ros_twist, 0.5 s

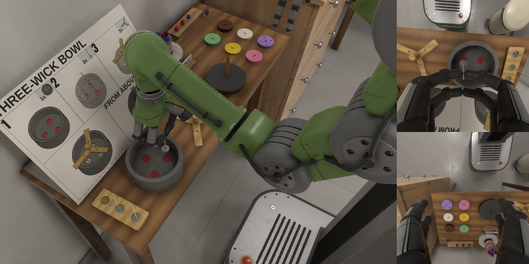R 328 -321 217, 0 0 -100, 0 100 0, 126, tips 18 -74 147, 18 74 147, -18 74 147, -18 -74 147. L 456 166 118, 0 0 -100, -3 100 0, 0, tips 18 9 131, 18 -8 131, -18 -7 130, -18 7 130. Base. Camera 146 521 793, 28 -50 -82, -86 -51 1

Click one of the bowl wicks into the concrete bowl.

right_twist: {linear: {x: 0.000, y: 0.000, z: 0.000}, angular: {x: 0.00, y: 0.00, z: 0.00}}
right_gripper: {position: 0.126}
right_thumb: {thumb_x: 0.000, thumb_y: 0.000, thumb_z: 0.000}
right_index: {index_x: 0.000, index_y: 0.000, index_z: 0.000}
right_middle: {middle_x: 0.000, middle_y: 0.000, middle_z: 0.000}
right_ring: {ring_x: 0.000, ring_y: 0.000, ring_z: 0.000}
left_twist: {linear: {x: 0.001, y: -0.001, z: -0.017}, angular: {x: 0.00, y: 0.00, z: 0.00}}
left_gripper: {position: 0.000}
left_thumb: {thumb_x: 0.000, thumb_y: 0.000, thumb_z: 0.000}
left_index: {index_x: 0.000, index_y: 0.000, index_z: 0.000}
left_middle: {middle_x: 0.000, middle_y: 0.000, middle_z: 0.000}
left_ring: {ring_x: 0.000, ring_y: 0.000, ring_z: 0.000}
cmd_vel: {linear: {x: 0.000, y: 0.000}, angular: {z: 0.000}}
